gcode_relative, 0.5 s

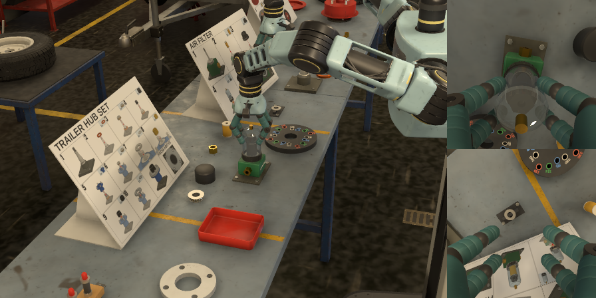R 453 -378 219, 0 0 -100, 69 72 0, 46, tips 19 -31 131, 19 31 131, -19 31 131, -19 -31 131. L 490 -17 117, 0 0 -100, 100 -6 0, 32, tips 19 24 130, 19 -24 130, -19 -24 130, -19 24 130. Base. Camera 340 1418 904, 14 -86 -50, -99 -14 -4

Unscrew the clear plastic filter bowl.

T1 G91 G1 X0.0 Y0.0 Z0.0 A0.0 B0.0 C0.0 S46.2
T2 G91 G1 X0.2 Y0.1 Z0.3 A0.0 B-0.1 C58.1 S16.9
T2 M100 (index) 1.0 0.0 0.0
T2 M100 (middle) 1.0 1.0 -1.0
T2 M100 (ring) 1.0 -0.1 0.0
